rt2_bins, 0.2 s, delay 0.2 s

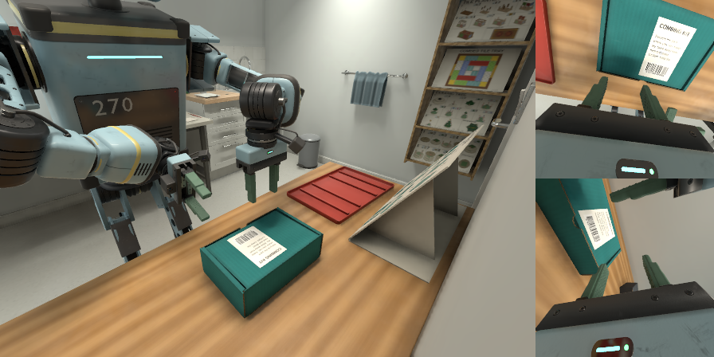R 441 -13 149, 96 -3 -29, 29 -1 96, 60. L 493 116 151, 1 1 -100, -2 -100 -1, 58. Base. Camera 854 -231 442, -63 63 -45, 71 71 1

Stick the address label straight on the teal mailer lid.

0 128 127 129 128 128 128 115 122 147 136 128 128 128 93 128 128 128
